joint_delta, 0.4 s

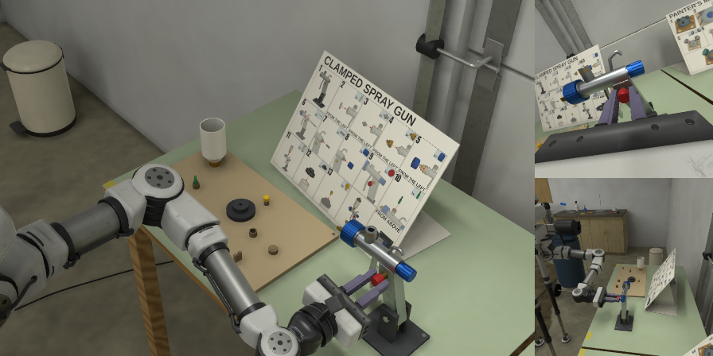R joints 0 83 105 112 11 -98 87, 697 -431 143, 96 -28 0, -28 -95 -15, 18. Torso joints 627. Base. Camera -36 -702 1030, 63 42 -65, 55 -83 -1

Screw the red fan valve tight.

R501503502500497500497482 B500500500
